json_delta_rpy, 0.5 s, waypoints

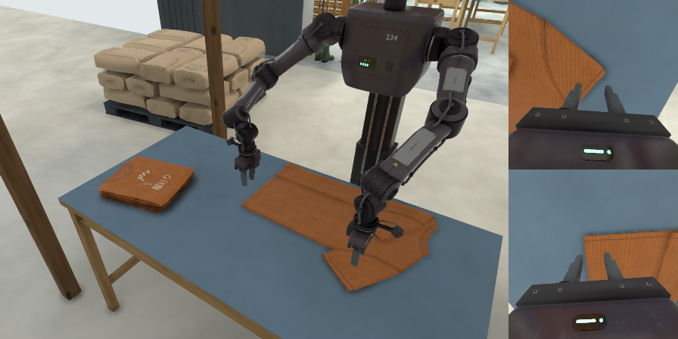R 462 -326 127, 1 0 -100, -100 0 -1, 40. L 595 181 128, 0 0 -100, 100 0 0, 44. Base. Camera 1375 351 962, -67 -48 -57, -57 82 -1

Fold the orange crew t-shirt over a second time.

{"right": {"position": {"x": 0.5, "y": 0.9, "z": -77.4}}, "left": {"position": {"x": 1.2, "y": -1.1, "z": -77.2}, "rotation": {"roll": 0.0, "pitch": -0.1, "yaw": 0.0}}, "base": {"forward": -0.2, "left": 0.0, "turn_left": 0.0}}
